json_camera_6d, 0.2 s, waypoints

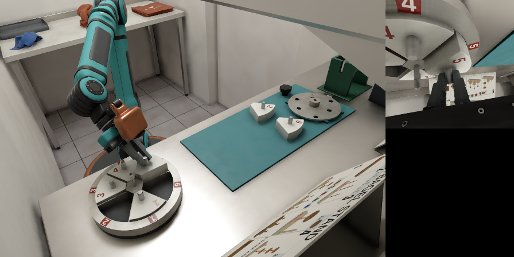R -133 83 712, 66 75 9, 54 -55 63, 13. Camera 583, -7 -79 -61
{"arm": {"position": [-0.133, 0.083, 0.712], "rotation": [-0.519, 0.371, 0.770, 0.543, -0.553, 0.632], "gripper": 0.013}}

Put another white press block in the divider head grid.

{"arm": {"position": [-0.131, 0.095, 0.722], "rotation": [-0.519, 0.371, 0.770, 0.543, -0.553, 0.632], "gripper": 0.000}}
